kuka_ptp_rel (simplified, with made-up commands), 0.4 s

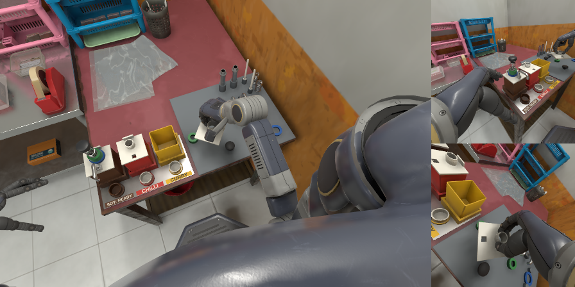R joints 39 -4 -39 109 13 -69 -24, 438 -144 147, 5 0 -100, 92 38 5, 21, tips 15 27 124, 23 62 125, 5 63 125, -10 41 57, -22 41 51. L joints 96 23 -45 80 79 -102 -50, 349 374 192, 4 -61 -79, -92 28 -26, 96, tips 15 12 123, 21 -106 124, 4 -106 125, -13 -107 122, -28 -104 102. Torso joints 699. Base. Head -22 64. Camera 90 -21 763, 41 -16 -90, -37 -93 0

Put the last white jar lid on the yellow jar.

R: PTP_REL {A1 -8.35, A2 13.11, A3 -5.90, A4 -4.35, A5 8.98, A6 -3.37, A7 2.19}
R: GRIP(6.2)
R: SET_ring({ring_x -0.3, ring_y 1.2, ring_z -1.0})
